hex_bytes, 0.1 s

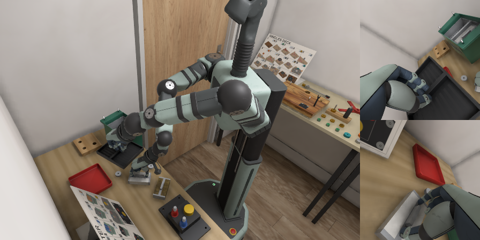R -137 934 688, 1 100 0, -100 1 2, 35, tips 13 6 105, 12 72 106, 5 36 62, -8 34 55. L -180 654 597, 0 100 0, 86 0 -51, 4, tips 12 -30 104, 20 -46 105, 6 -47 105, -9 -36 47. Base. Camera 974, 4 65 76, 100 -6 0

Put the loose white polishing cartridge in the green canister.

8008008008008008009CA7FF82C8008007DF800800800800800800800800800800800800800FFF800800800800800800800800800800800800800800800
